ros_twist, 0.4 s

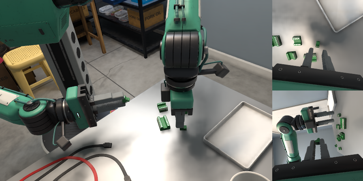R 548 423 115, -19 98 0, -1 0 -100, 14. L 564 573 46, -1 -1 -100, 100 -7 -1, 25. Camera 939 515 473, -76 -9 -64, -2 99 -12

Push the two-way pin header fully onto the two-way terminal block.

right_twist: {linear: {x: 0.000, y: 0.000, z: 0.000}, angular: {x: 0.00, y: 0.00, z: 0.00}}
right_gripper: {position: 0.000}
left_twist: {linear: {x: 0.000, y: 0.001, z: -0.007}, angular: {x: 0.00, y: 0.00, z: 0.00}}
left_gripper: {position: 0.025}
